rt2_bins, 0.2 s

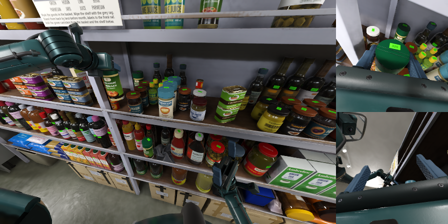R 358 -128 1114, 2 29 96, 84 -53 14, 105. L 551 341 1319, 89 16 -43, 18 -98 1, 66. Base. Head 10 35. Camera 117 16 1439, 81 14 -57, 17 -98 0

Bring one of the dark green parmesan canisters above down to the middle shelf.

0 128 128 128 128 128 128 11 137 128 119 128 128 128 125 128 128 128 128 128
